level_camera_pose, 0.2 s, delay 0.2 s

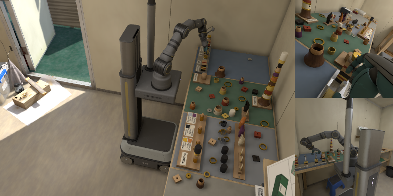R 462 1195 1721, 33 94 -5, -20 2 -98, 29, tips 12 11 91, 13 68 92, 6 37 62. Base. Camera 1318, 0 70 71, 100 -1 0
R615799680533594495480502402029t500500500i500500500m500500500 B500500500

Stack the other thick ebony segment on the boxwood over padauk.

R629788667534594502504501400029t500499500
